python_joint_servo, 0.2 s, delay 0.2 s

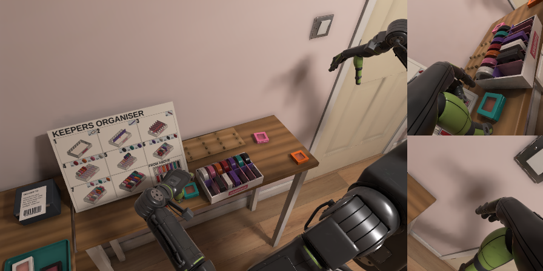R joints 72 65 -33 114 -107 102 -144, 450 -332 1078, 0 0 -100, 100 0 0, 96, tips 15 -12 123, 21 106 124, 4 106 125, -13 107 122, -28 104 102. L joints 14 55 4 86 105 -76 -67, 466 375 855, 23 -29 -93, -46 81 -36, 45, tips 16 -6 125, 15 -88 126, 7 -43 74, -10 -40 66, -21 -39 60. Torso joints 354. Base. Camera -24 613 1621, 61 -39 -69, -54 -84 -1
right.servo_j([1.253, 1.126, -0.573, 1.983, -1.874, 1.785, -2.512])
right.gripper.move(0.096)
right.move_thumb(0.015, -0.012, 0.123)
right.move_index(0.021, 0.106, 0.124)
right.move_middle(0.004, 0.106, 0.125)
right.move_ring(-0.013, 0.107, 0.122)
right.move_little(-0.028, 0.104, 0.102)
left.servo_j([0.240, 0.951, 0.069, 1.496, 1.827, -1.330, -1.166])
left.gripper.move(0.045)
left.move_thumb(0.016, -0.006, 0.125)
left.move_index(0.015, -0.088, 0.126)
left.move_middle(0.007, -0.043, 0.074)
left.move_ring(-0.010, -0.040, 0.066)
left.move_little(-0.021, -0.039, 0.060)
torso.move(0.354)
base.move(0.000, 0.000, 0.000)

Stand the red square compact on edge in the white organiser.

left.servo_j([0.293, 0.943, 0.072, 1.385, 1.829, -1.425, -1.542])
left.move_thumb(0.015, -0.006, 0.124)
left.move_ring(-0.010, -0.040, 0.065)
left.move_little(-0.022, -0.039, 0.059)
